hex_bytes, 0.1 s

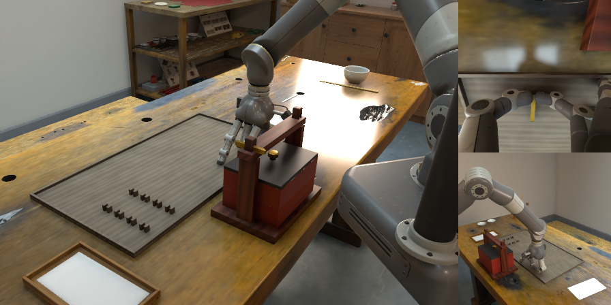R 90 558 1061, -2 100 -3, -59 -3 -81, 1, tips 0 -15 157, 30 117 163, 0 10 159, -30 115 165. Base. Camera 567, 2 47 88, 100 -4 0

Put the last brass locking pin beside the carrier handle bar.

7FF8057FA800800800FFF8008008008007EC80E8008008008007F480A800800800
